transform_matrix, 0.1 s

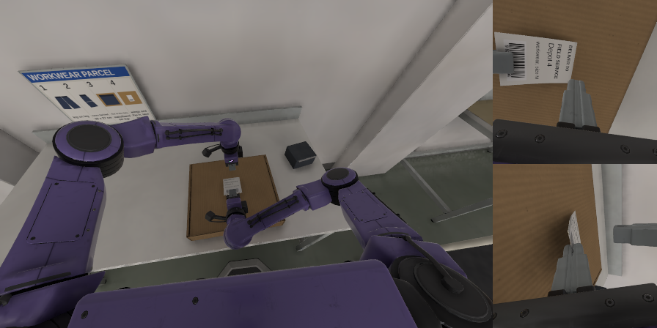R 426 19 118, 88 6 -46, 46 3 89, 0. L 530 14 155, -1 0 -100, 100 5 -1, 0. Base. Head -6 54. Camera 123 -7 741, 58 -6 -81, -10 -100 0
right matrix: -0.068 0.463 0.884 0.426 0.998 0.035 0.058 0.019 -0.004 0.886 -0.464 0.118; gripper: 0.000
left matrix: -0.055 0.998 -0.010 0.530 0.998 0.055 0.004 0.014 0.004 -0.010 -1.000 0.155; gripper: 0.000
base: 0.000 0.000 0.000
head: -0.099 0.949

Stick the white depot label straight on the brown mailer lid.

right matrix: -0.068 0.539 0.840 0.423 0.998 0.035 0.058 0.018 0.002 0.842 -0.540 0.105
left matrix: -0.063 0.998 -0.029 0.513 0.998 0.063 -0.003 0.018 -0.002 -0.029 -1.000 0.132
head: -0.101 0.949
